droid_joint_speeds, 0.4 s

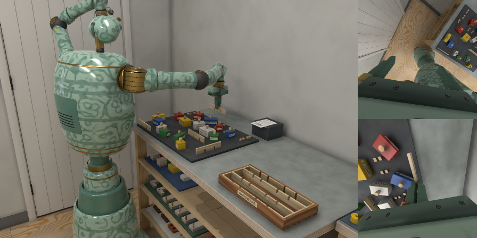R joints 90 31 -83 52 117 -109 -16, 625 -304 105, -1 -2 -100, 95 -31 0, 5. L joints 168 51 -106 110 -93 141 -172, 288 241 484, 10 0 -100, 0 -100 1, 110. Torso joints 336. Base. Camera -872 -1275 680, 72 61 -34, 64 -77 -1

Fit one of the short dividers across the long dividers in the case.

[0.00, -0.01, 0.00, -0.01, 0.00, 0.00, 0.00, 1.00, 0.00, 0.00, -0.01, 0.00, 0.00, 0.00, -0.01, 0.00, 0.000, -0.059, -0.069, 0.000]
